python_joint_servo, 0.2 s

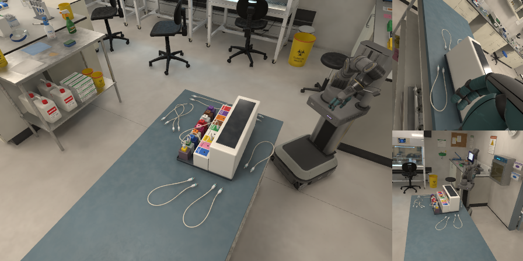R joints -33 32 21 42 136 -89 -129, 495 282 1192, -1 -7 -100, 98 -19 0, 40, tips 13 13 104, 20 66 105, 5 66 105. Torso joints 527. Base. Camera 1519 793 1977, -29 -62 -72, -90 43 -1
arm.servo_j([-0.568, 0.554, 0.361, 0.729, 2.375, -1.553, -2.245])
arm.gripper.move(0.040)
arm.move_thumb(0.013, 0.013, 0.104)
arm.move_index(0.020, 0.066, 0.105)
arm.move_middle(0.005, 0.066, 0.105)
torso.move(0.527)
base.move(0.000, 0.000, 0.000)

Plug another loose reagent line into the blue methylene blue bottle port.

arm.servo_j([-0.567, 0.555, 0.361, 0.729, 2.376, -1.553, -2.246])
arm.gripper.move(0.041)
arm.move_index(0.020, 0.067, 0.105)
base.move(0.003, 0.057, -0.128)
